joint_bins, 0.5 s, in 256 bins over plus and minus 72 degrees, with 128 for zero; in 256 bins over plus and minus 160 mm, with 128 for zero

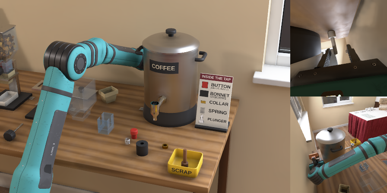R joints 23 28 86 -71 75 111, 777 -526 863, -26 -88 -40, 96 -28 0, 50. Base. Camera -1035 -530 1731, 89 9 -46, 9 -100 -2

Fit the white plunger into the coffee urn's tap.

128 128 128 128 128 128 0 128 128 128
